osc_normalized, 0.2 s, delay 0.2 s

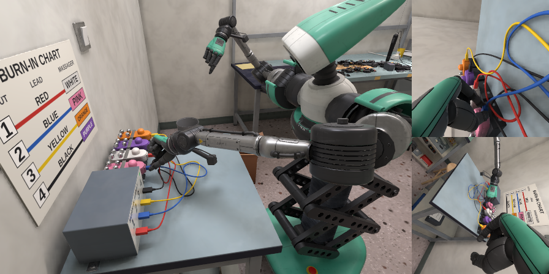R 374 -400 243, 40 -14 -90, 34 94 1, 11, tips 15 28 124, 15 66 126, 7 43 74, -10 40 66, -21 39 59. L 681 -13 56, 72 -7 -69, 9 100 0, 0, tips 15 -37 124, 17 -56 127, 6 -45 63, -10 -43 56, -22 -42 51. Base. Camera 637 606 489, -19 -85 -49, -97 24 -4

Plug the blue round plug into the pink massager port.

[0.000, 0.000, 0.000, 0.000, 0.000, 0.000, 0.78, 0.000, 0.000, 0.000, 0.000, 0.000, 0.000, 0.000, 0.000, 0.000, 0.000, 0.000, 0.000, 0.000, 0.000, 0.000, -0.026, -0.001, 0.000, 0.000, 0.000, 0.000, 1.00, 0.000, 0.000, 0.000, 0.000, 0.000, 0.000, 0.000, 0.000, 0.000, 0.000, 0.000, 0.000, 0.000, 0.000, 0.000, 0.000, 0.000, 0.000]
